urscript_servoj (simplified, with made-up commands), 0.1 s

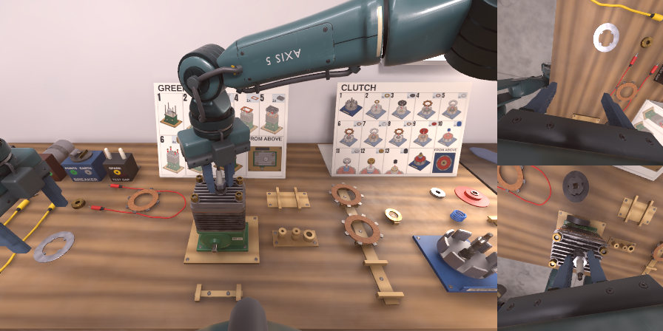R joints 120 1 -114 86 -57 72 45, 425 56 203, 1 0 -100, 46 -89 0, 28. L joints 120 83 -112 123 -83 95 -51, 346 361 186, 0 0 -100, 100 -1 0, 84. Torso joints 368. Base. Head 0 40. Camera 115 0 506, 77 0 -64, 0 -100 0
right: servoj([2.0910, 0.0200, -1.9824, 1.4958, -0.9981, 1.2610, 0.7931])
right: rq_move(191)
left: servoj([2.0953, 1.4521, -1.9492, 2.1425, -1.4441, 1.6580, -0.8946])
left: rq_move(61)
set_torso([0.368])
set_base([0.000, 0.000, 0.0000])
set_head([-0.0018, 0.6965])

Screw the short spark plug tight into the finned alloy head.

right: servoj([2.0360, 0.0416, -1.9133, 1.5009, -1.0812, 1.3139, 0.3013])
left: servoj([2.0944, 1.4519, -1.9498, 2.1428, -1.4449, 1.6571, -0.8944])
set_head([-0.0048, 0.6958])
